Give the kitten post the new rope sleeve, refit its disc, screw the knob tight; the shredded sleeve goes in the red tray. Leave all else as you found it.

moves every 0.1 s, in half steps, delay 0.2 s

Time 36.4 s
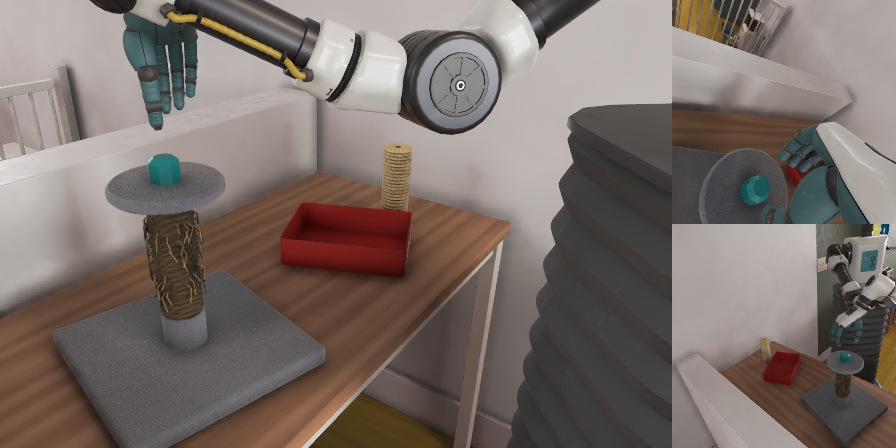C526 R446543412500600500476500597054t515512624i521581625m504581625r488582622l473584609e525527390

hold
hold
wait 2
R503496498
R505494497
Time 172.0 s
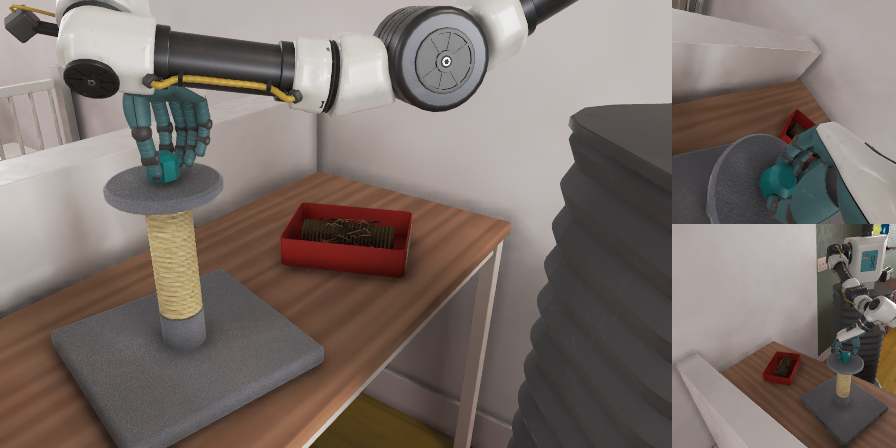C526 R446559413500600500515500599030t513524624i521570626m504568625r488564622l473566610e521523391

Rt506520495i500487497m500496499
R497494500500498500500t502508499i500494499m500499500
R497494500500494500500t500499500i500501500m500501500r500501500l500501500
R497494500499486498500t500497500i500503500m500503500r500503500l500503500
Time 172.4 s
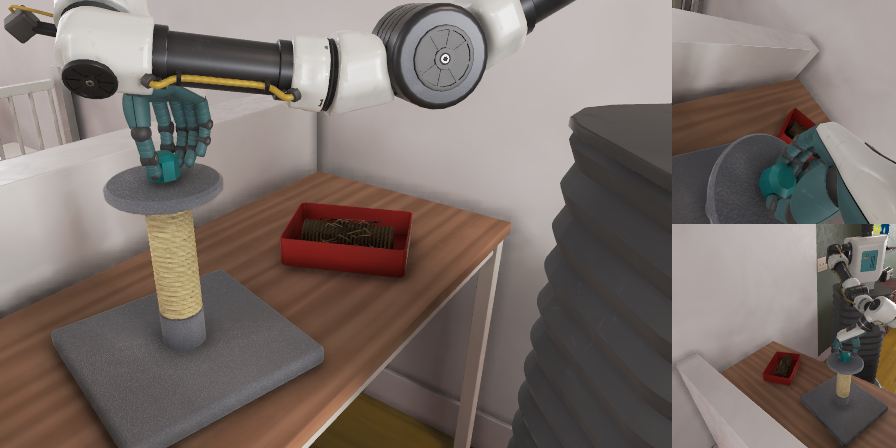C526 R446559413500600500516500599030t514524624i520570626m504568625r488564622l473566610e521523391

R499494498499476498500t501496500i500505500m500505500r500505500l500505500
R502496499499452498500t501493500i500508500m501509500r500512500l500513500
R503496498499426498500t502493500i500506500m501508500r500512500
R506496498500406500500t501496500i500503500m500504500
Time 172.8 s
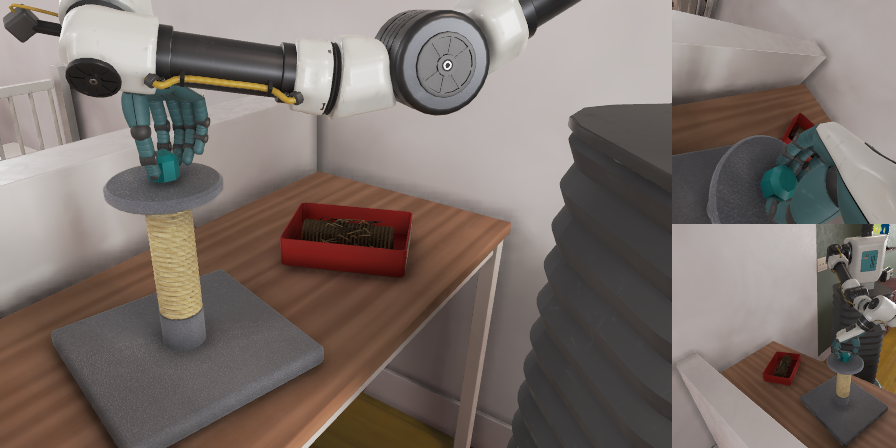C526 R445559413500600500507500600037t513520624i520573626m503572625r488566622l473569610e523525391

R506494498500398500500t501499500
R504496499500396500500t500501500
R502496499501396502500
R502498499501396502500
